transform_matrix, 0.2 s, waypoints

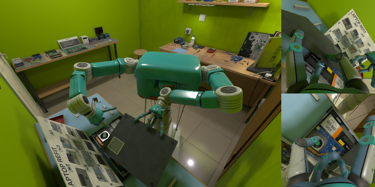R 471 -286 934, -34 19 -92, 48 88 0, 63, tips 0 -38 123, 98 0 106, 0 38 123, 17 0 87. L 464 -40 960, 87 -33 -37, 34 -13 93, 0, tips 0 -2 118, 79 0 120, 0 -11 119, -79 0 120. Base. Camera 874 53 1515, -75 -23 -62, -27 96 -2
right matrix: -0.808 0.482 -0.338 0.471 0.443 0.876 0.190 -0.286 0.388 0.004 -0.922 0.934; gripper: 0.063; thumb: 0.000 -0.038 0.123; index: 0.098 0.000 0.106; middle: 0.000 0.038 0.123; ring: 0.017 0.000 0.087
left matrix: 0.352 0.345 0.870 0.464 0.936 -0.131 -0.327 -0.040 0.001 0.930 -0.369 0.960; gripper: 0.000; thumb: 0.000 -0.002 0.118; index: 0.079 0.000 0.120; middle: 0.000 -0.011 0.119; ring: -0.079 0.000 0.120
base: 0.000 0.000 0.000

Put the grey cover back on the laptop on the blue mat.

right matrix: -0.786 0.504 -0.358 0.469 0.457 0.864 0.212 -0.284 0.416 0.003 -0.909 0.941; index: 0.099 0.000 0.106
left matrix: 0.425 0.329 0.843 0.444 0.905 -0.151 -0.397 -0.086 -0.003 0.932 -0.362 0.945; thumb: 0.000 -0.022 0.099; index: 0.076 0.000 0.121; middle: 0.000 0.026 0.077; ring: -0.075 0.000 0.122
